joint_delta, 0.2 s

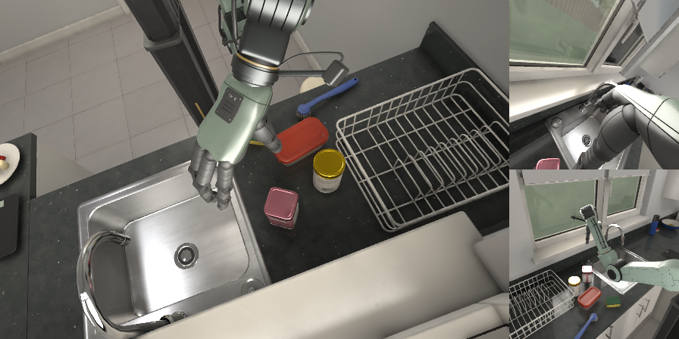R joints 79 52 88 -39 -111 42, 97 -694 375, -3 -10 -99, -81 -59 9, 115, tips 19 -13 148, 27 125 149, 5 126 150, -16 126 145. Torso joints 768. Camera 149 -901 813, -8 43 -90, 97 -16 -17

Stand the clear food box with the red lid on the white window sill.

R485440578499531453500
